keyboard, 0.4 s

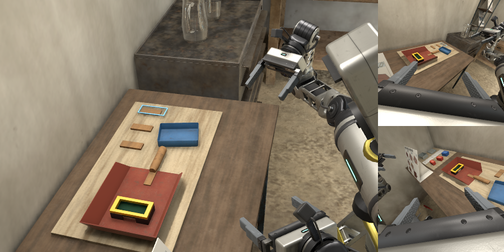R 177 655 978, -62 49 -62, -66 11 75, 110. L 123 645 526, -41 31 86, 90 3 43, 110. Base. Camera 960, -4 62 78, 100 6 0

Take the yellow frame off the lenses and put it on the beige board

B 18 0 -0.9
